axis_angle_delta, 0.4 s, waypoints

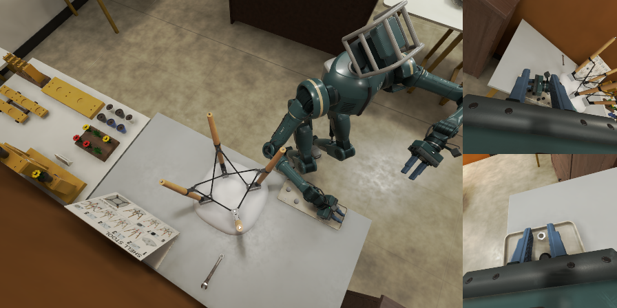R 555 -233 740, 64 56 -53, 66 -75 -1, 26. L 504 -34 1054, 46 -80 -37, -67 -59 45, 34. Base. Camera 604 -728 2003, -40 8 -91, 32 95 -6

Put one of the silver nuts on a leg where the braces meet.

right gripper: 0.0
left position: 0.0 0.0 0.0
